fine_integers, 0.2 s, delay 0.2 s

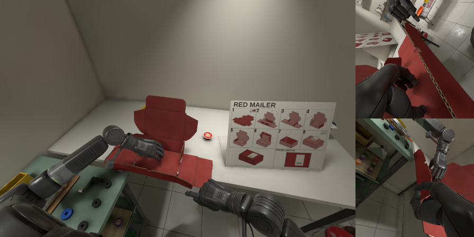R 295 23 835, 20 25 -95, 8 96 27, 0, tips 32 78 95, 29 110 121, 5 40 64, -10 38 59, -22 38 54. L 386 291 839, 36 1 -93, -13 99 -4, 46, tips 15 -17 125, 21 -77 126, 4 -78 125, -12 -78 122, -28 -80 109. Base. Head 22 38. Camera 87 33 1391, 71 30 -64, 38 -93 -1
29495,2329,83478,1526,29258,3889,0,3246,7779,9451,2864,10959,12095,515,3990,6413,-979,3774,5864,-2173,3787,5435,38636,29144,83905,-1890,27637,-159,4574,1515,-1652,12453,2105,-7675,12557,431,-7775,12520,-1222,-7831,12164,-2763,-8025,10933,0,0,0,3859,6611

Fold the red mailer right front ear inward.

32618,2957,83534,1586,29749,3402,0,3264,7755,9412,2871,10963,12092,518,3991,6404,-984,3782,5841,-2199,3704,5469,38530,28960,82452,-1919,27788,-377,3108,2315,-2575,12365,2142,-7935,12583,385,-7772,12530,-1225,-7812,12161,-2762,-8029,10931,1,0,0,3864,6604
